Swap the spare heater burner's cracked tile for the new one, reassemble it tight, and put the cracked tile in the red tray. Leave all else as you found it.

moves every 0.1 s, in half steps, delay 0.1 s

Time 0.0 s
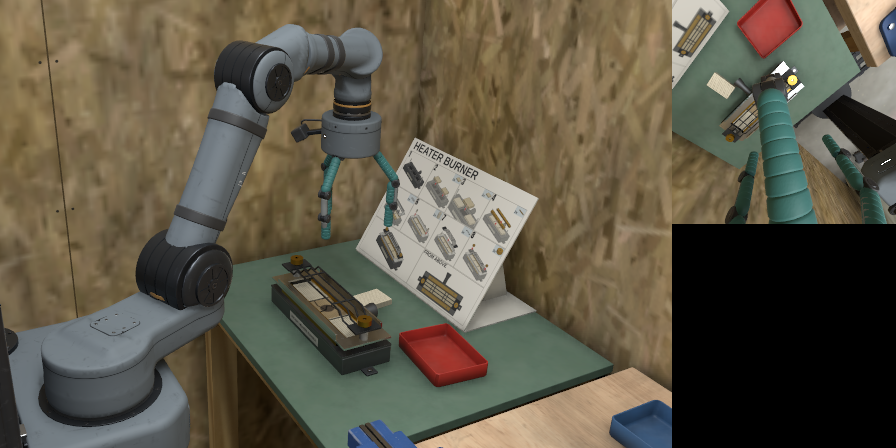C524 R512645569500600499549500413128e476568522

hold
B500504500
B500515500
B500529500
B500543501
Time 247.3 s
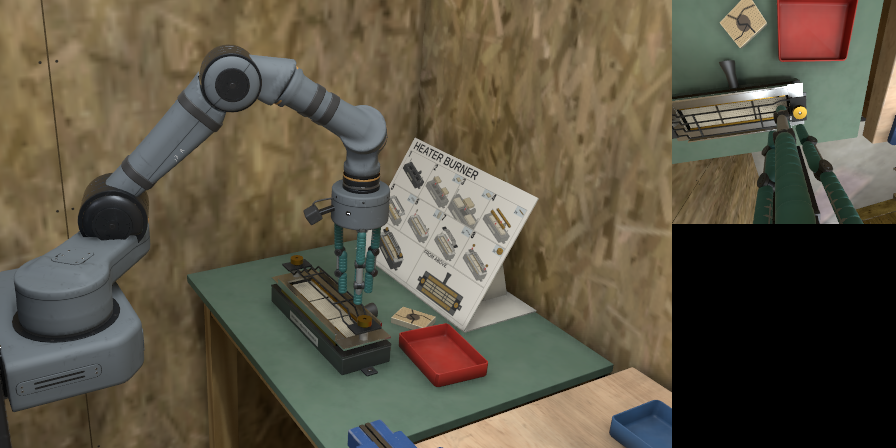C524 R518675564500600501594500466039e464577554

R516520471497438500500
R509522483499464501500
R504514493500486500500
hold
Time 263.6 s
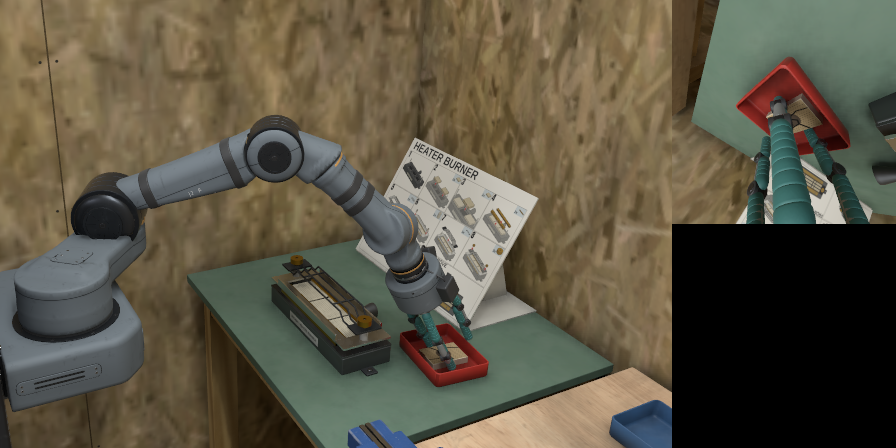C524 R561704565543588519419547463069e482603548

R500482500
R497462500500500500507
R494448497
R487442496
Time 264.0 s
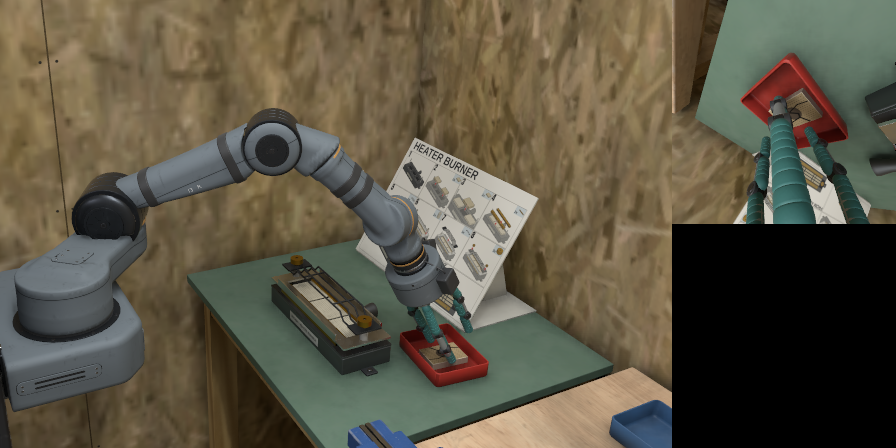C524 R561699565543588519419547464073e481600548

R476432490
R465426487
R461430485
R463440485
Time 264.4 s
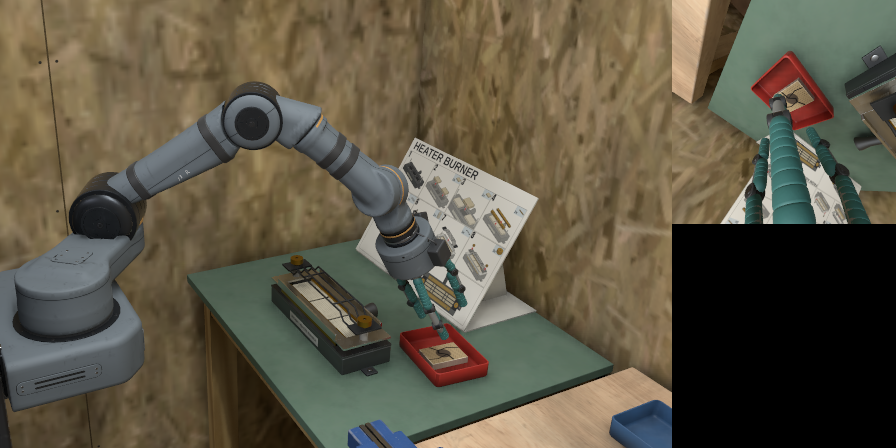C524 R555684562543588519420547464077e474589547

R472460488
R479482493
R490496496
hold
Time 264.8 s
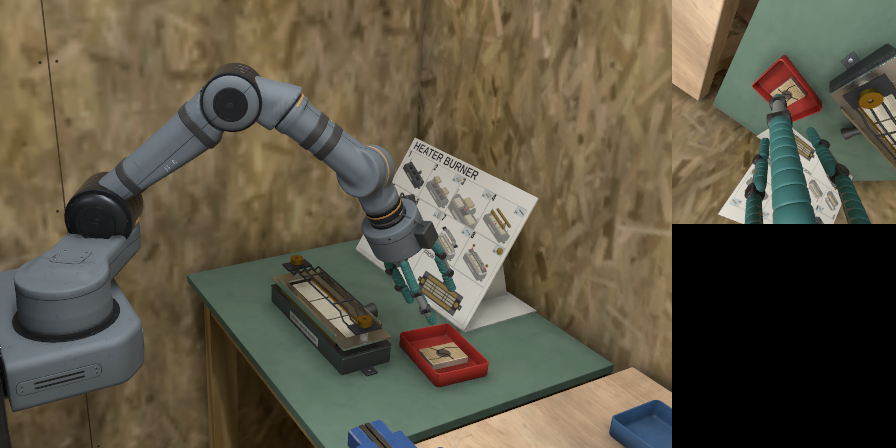C524 R550676560543588519420547464077e466582546

R500500500
hold
hold
hold
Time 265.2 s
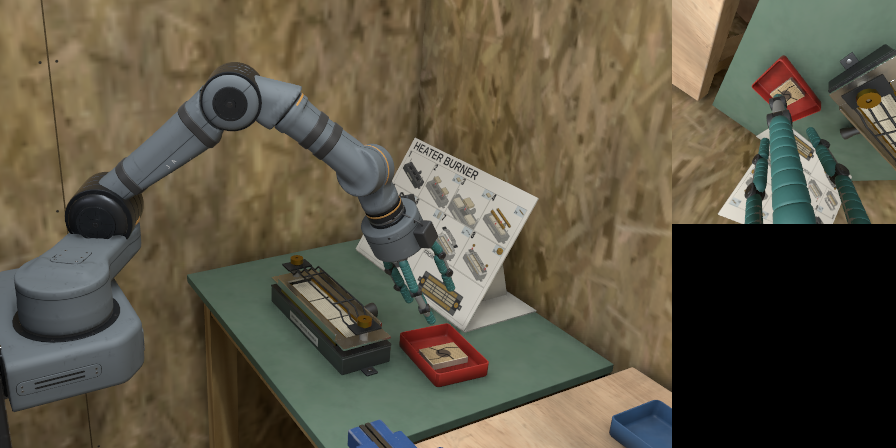C524 R550676560543588519419547463076e466582546

hold
hold
hold
hold
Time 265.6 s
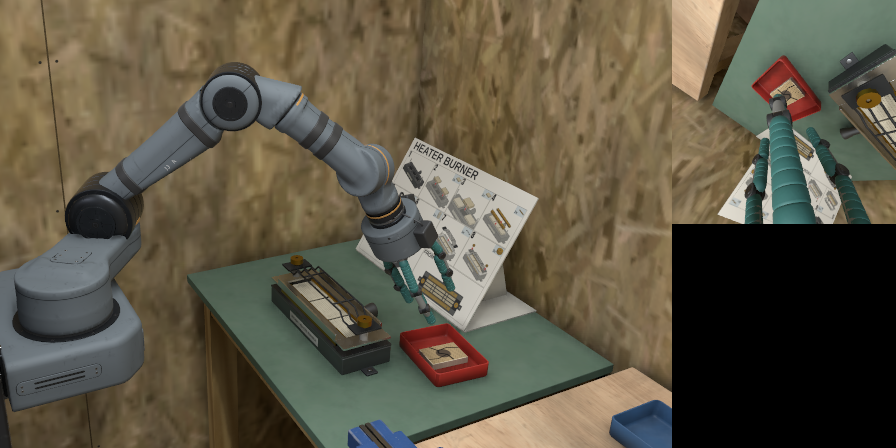C524 R550676560543588519419547463077e466582546

hold
hold
hold
hold
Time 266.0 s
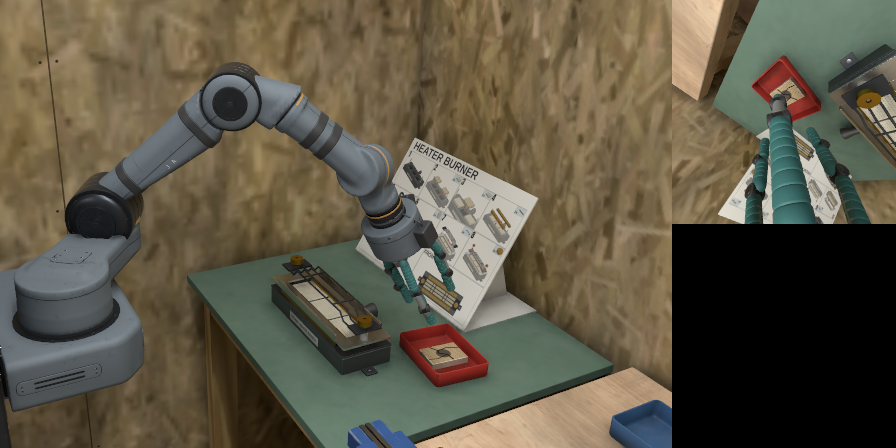C524 R550676560543588519419547464077e466582546

done
